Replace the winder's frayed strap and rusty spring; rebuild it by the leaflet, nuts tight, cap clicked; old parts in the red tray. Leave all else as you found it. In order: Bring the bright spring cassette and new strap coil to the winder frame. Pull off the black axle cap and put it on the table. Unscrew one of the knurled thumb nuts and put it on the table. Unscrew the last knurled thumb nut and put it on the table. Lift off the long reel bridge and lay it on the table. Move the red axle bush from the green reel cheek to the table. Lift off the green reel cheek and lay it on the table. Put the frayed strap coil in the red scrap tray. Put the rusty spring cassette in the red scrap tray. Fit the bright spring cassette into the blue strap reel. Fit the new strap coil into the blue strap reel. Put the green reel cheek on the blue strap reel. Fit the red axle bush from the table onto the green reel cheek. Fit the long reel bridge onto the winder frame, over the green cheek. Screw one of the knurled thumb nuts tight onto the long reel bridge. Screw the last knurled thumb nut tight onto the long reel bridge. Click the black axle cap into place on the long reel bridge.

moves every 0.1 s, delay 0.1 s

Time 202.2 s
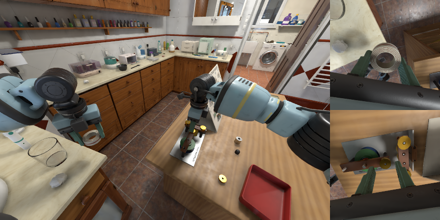C537 R533597342500600501544500590043e583547284 L431584314500600500586500552056e368549274 E509537

R501516500
R501518500
R501514500
R500508500
hold
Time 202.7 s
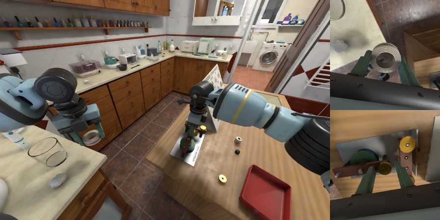C537 R534605342500600500544500590043e584551284 L431584314500600500586500552056e368549274 E509537

hold
R500500500500501500477
hold
R500500500500500500500
hold
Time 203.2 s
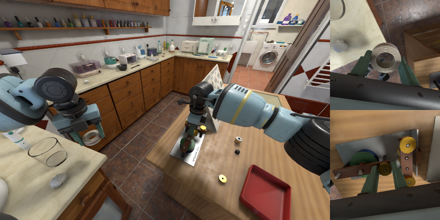C537 R534605342500600500545500589027e583551284 L431584314500600500586500552056e368549274 E509537

hold
hold
R500500500500482500490
R500500500500462500500
R500500500500452500500
R500500500500447500500
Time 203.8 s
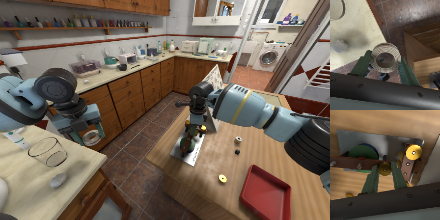C537 R534605342500600500509500600027e583551284 L431584314500600500586500552056e368549274 E509537

R500500500501445500500
R500500501501444500500
R500500501501444500500
R500499501501444500500
R500500501501445500500
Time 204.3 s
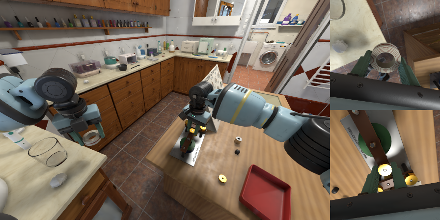C537 R534605342500600500418500557027e583550284 L431584314500600500586500552056e368549274 E509537

R500500501501445501500
R500500501501444501500
R500500501501444500500
R500499501500445500500
R500499501500445500500
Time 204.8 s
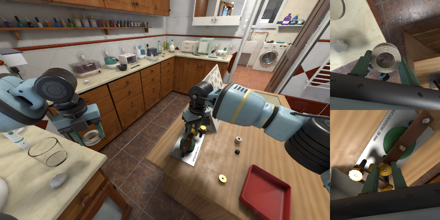C537 R534604342500600500410500456027e583550284 L431584314500600500586500552056e368549274 E509537

R500499501501444501500
R500499501501444501500
R500499501500444500500
R500499501500445500500
R500499500500445500500
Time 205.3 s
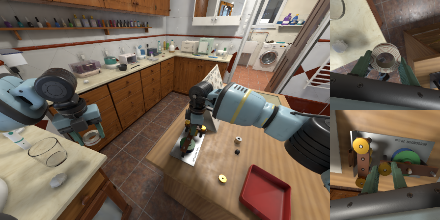C537 R534604342500600500506500400027e583550284 L431584314500600500586500552056e368549274 E509537

R500499500500444500500e500495500
R500499500500444500500
R500499500500444500500
R500499500500444501500
R500499500500445501500
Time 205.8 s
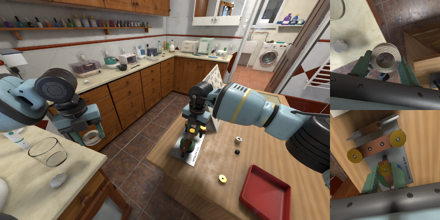C537 R534605342501600500585499448027e583549284 L431584314500600500586500552056e368549274 E509537

R500500500501445500500
R500500500501444500500
R500500500500446500500
R500500500500463500500
hold
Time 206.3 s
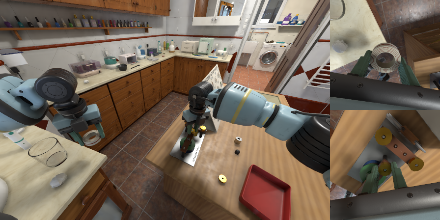C537 R534605342500600500589499545027e583549284 L431584314500600500586500552056e368549274 E509537

hold
R500500500500500500500
hold
R500500500500501500510
R500500500500516500509
R500500500500534500500
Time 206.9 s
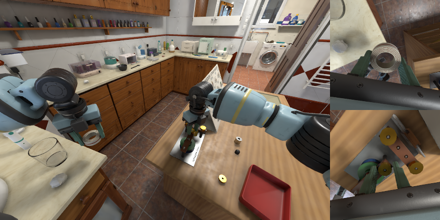C537 R534604342500600500589499546036e583549284 L431584314500600500586500552056e368549274 E509537

R500500500500546500500
R500500500500553500500
R500500500500555501500
R500500500500556501500
R501500500499556500500e500497500
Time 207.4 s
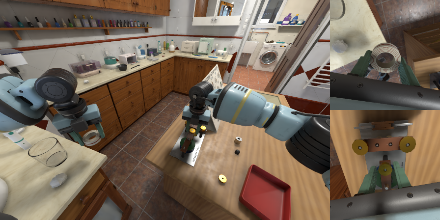C537 R534604342500600501590500456036e584549284 L431584314500600500586500552056e368549274 E509537

R500500500499556500500
R500500500500556500500
R500500500500555500500
R500500500500555500500
R500499500500556500500
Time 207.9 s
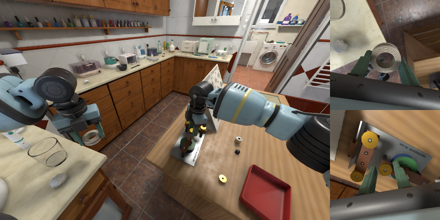C537 R534604342500600500505500400036e583549284 L431584314500600500586500552056e368548274 E509537

R500500500500556500500
R500500500500556500500
R500500500500555500500
R500500500499555500500
R500500500499556500500
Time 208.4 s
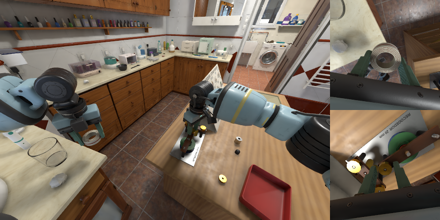C537 R534604342500600500415500447036e583549284 L431584314500600500586500552056e368548274 E509537

R500500500500556500500
R500500500500555500500
R500500500500556500500
R500500500500556500500
R500501500500555500500
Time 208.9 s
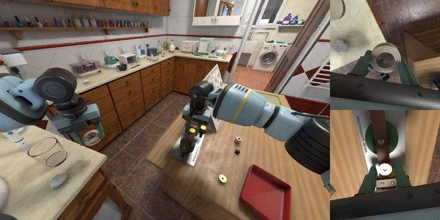C537 R534604342500600500419500558036e584550284 L431584314500600500586500552056e368548274 E509537

R500500500500556500500
R500500500499556500500e499497500
R500500500499554500485
R500500500500525500500
R500500500500483500500
